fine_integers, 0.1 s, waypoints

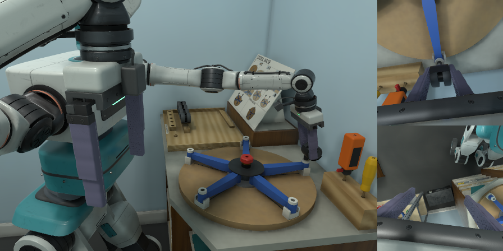R 300 -331 1122, 0 0 -100, 0 100 0, 128. L 700 262 890, 23 8 -97, -34 94 0, 47. Base. Camera 481 -667 1350, -20 90 -39, 98 22 0
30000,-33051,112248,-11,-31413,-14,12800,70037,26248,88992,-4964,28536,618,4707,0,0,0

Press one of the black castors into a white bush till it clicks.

29978,-33019,112198,-11,-31413,-11,12800,69986,26319,88991,-4924,28606,528,6007,47,-7,-1
